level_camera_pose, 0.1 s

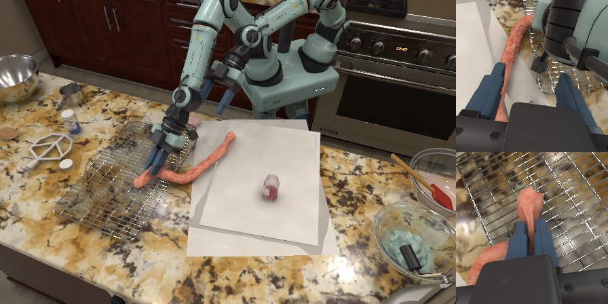R -222 732 610, -47 70 -54, -75 1 66, 11. L -55 616 751, -49 62 -61, -79 -2 62, 64. Camera 776, 0 74 68, 100 1 0
R444683403453570446425501566011 L486654438451562439421498562064

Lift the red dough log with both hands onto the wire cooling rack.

R445684402453570446425501566010
